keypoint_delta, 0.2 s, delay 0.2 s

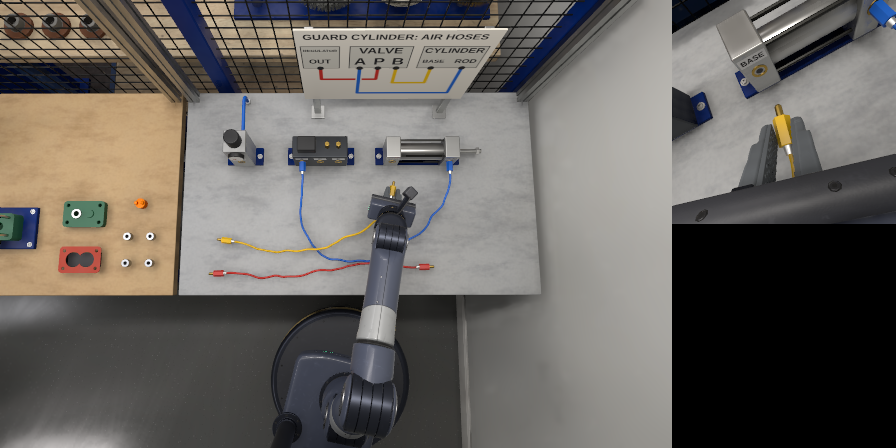R 149 1040 224, 14 75 64, 97 1 -23, 16. Base. Camera 1125, 0 99 13, 100 0 0

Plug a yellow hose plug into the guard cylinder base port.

R513527529480500497450500513 B500500500
